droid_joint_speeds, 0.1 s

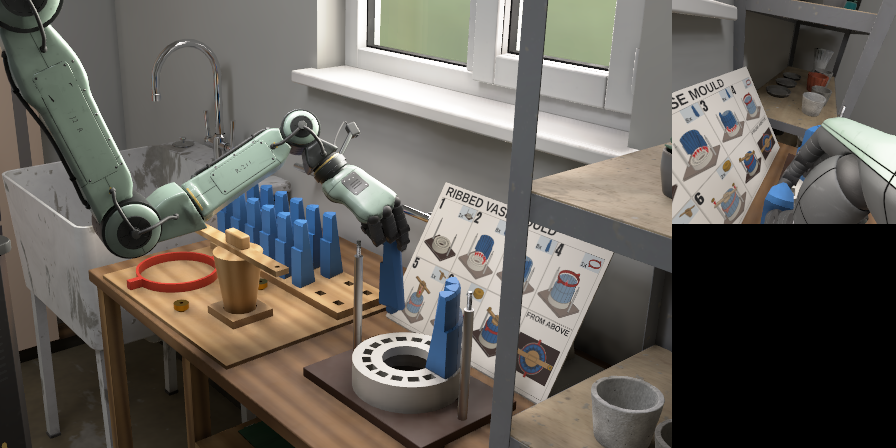R joints 26 13 104 -35 -86 81, 557 -358 222, 40 -16 -90, -29 -96 4, 10, tips 19 35 148, 21 75 150, 8 54 75, -13 51 67. Torso joints 738. Camera -701 -1155 814, 75 56 -35, 59 -80 0

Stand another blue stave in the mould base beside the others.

[0.04, 0.20, -0.32, -0.50, -0.48, 0.85, 1.00, 0.000, 0.000, 0.000, 0.000, 0.000, 0.000, 0.000, 0.000, 0.000, 0.000, 0.000, 0.000, 0.000]
